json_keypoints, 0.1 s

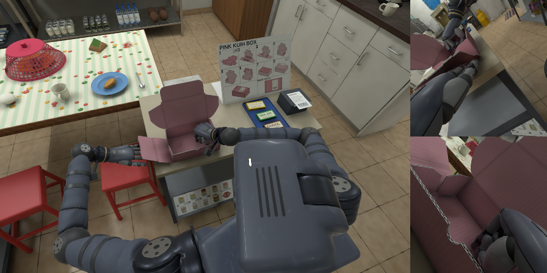R 548 -15 795, 26 14 -96, 84 46 29, 0, tips 21 44 80, 17 47 124, 6 44 74, -10 40 66, -22 39 60. L 522 279 770, -1 -26 -97, 1 97 -26, 29, tips 55 -104 74, 26 -144 97, 4 -152 104, -17 -145 97, -40 -123 85. Base. Camera 2 169 1596, 56 -22 -80, -34 -94 3
{"right": {"points": [516.9, -31.6, 909.3, 539.4, -19.8, 791.6, 556.2, -10.6, 797.5], "thumb": [20.9, 44.1, 80.2], "index": [17.2, 47.4, 124.4], "middle": [6.1, 43.9, 74.3], "ring": [-10.1, 40.5, 66.5], "little": [-22.4, 39.2, 59.6]}, "left": {"points": [522.5, 310.3, 886.4, 522.1, 303.2, 764.1, 521.4, 255.8, 776.7], "thumb": [55.0, -103.8, 74.1], "index": [26.4, -143.8, 97.0], "middle": [4.2, -151.8, 103.8], "ring": [-17.4, -144.6, 97.2], "little": [-40.0, -122.7, 85.4]}, "base": [0.0, 0.0, 0.000]}

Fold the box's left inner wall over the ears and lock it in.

{"right": {"points": [518.4, -31.3, 899.1, 539.0, -20.8, 781.0, 555.9, -11.6, 786.4], "thumb": [21.2, 44.1, 79.8], "index": [17.0, 47.9, 124.8], "middle": [6.3, 43.7, 75.0], "ring": [-9.8, 40.3, 67.2], "little": [-22.4, 39.2, 59.5]}, "left": {"points": [524.0, 302.3, 918.1, 523.6, 295.3, 795.7, 522.9, 246.7, 808.8], "index": [26.4, -143.9, 97.1], "middle": [5.2, -153.8, 100.8], "ring": [-17.6, -144.2, 97.6], "little": [-40.2, -122.1, 85.6]}, "base": [-0.1, 0.0, 0.000]}
